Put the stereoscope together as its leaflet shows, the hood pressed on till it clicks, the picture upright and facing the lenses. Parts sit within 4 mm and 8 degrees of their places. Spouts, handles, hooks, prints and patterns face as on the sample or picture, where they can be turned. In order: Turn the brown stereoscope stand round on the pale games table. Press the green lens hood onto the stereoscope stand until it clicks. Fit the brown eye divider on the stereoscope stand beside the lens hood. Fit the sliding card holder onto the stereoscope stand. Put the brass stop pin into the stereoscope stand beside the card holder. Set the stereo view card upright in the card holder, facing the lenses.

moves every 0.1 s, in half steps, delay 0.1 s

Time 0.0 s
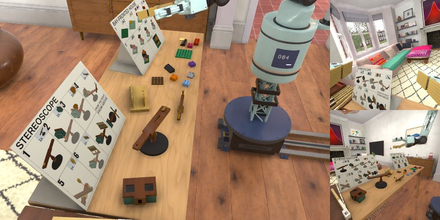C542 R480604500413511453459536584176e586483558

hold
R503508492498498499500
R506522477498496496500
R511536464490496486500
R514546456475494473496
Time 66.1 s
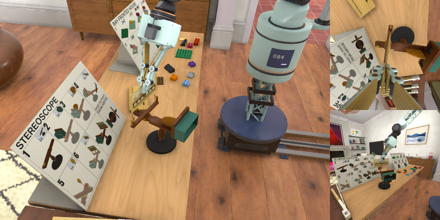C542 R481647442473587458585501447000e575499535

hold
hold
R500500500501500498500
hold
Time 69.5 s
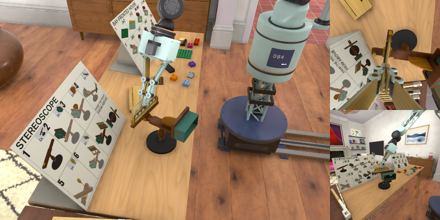C542 R481661443474587458585500448000e570506532

R500502500500500500500
hold
hold
hold
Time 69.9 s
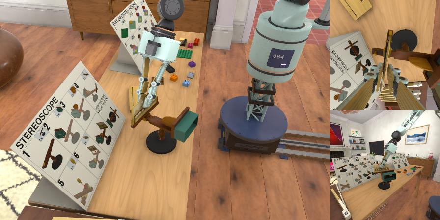C542 R481661443474587458585500448015e570506531

hold
R504482505
R507464510500500500540
R510446517500500500540
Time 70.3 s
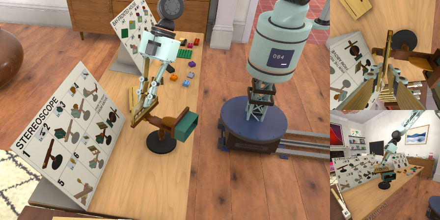C542 R481659443474587458585500448015e571504533

R512440521500500500540
R514430525500500500540
R518424530501500498532
R516432526
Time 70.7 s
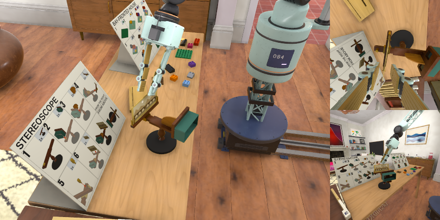C542 R484645448473586457585501448049e578493540

R514442522
R508462516
R506480509
R500494503
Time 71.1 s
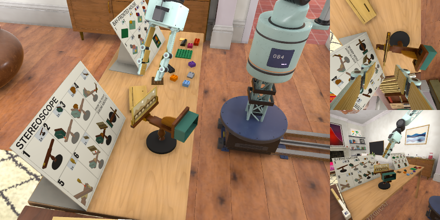C542 R487634452474587458585500447060e582488544

hold
hold
hold
hold
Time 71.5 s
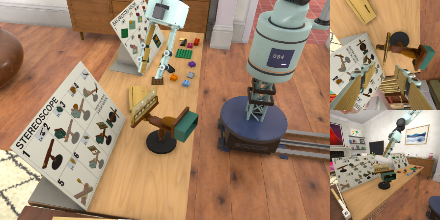C542 R487634452474587458585500447060e583487544

hold
hold
hold
hold
